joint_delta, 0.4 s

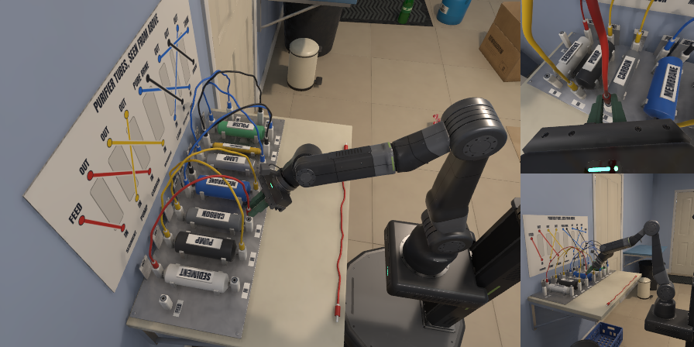R joints -8 22 86 28 32 -38, 636 74 119, 62 33 -71, 47 -88 0, 14. Torso joints 325. Base. Camera 517 608 999, 11 -60 -79, -99 -17 0

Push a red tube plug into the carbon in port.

R501508507517483480487
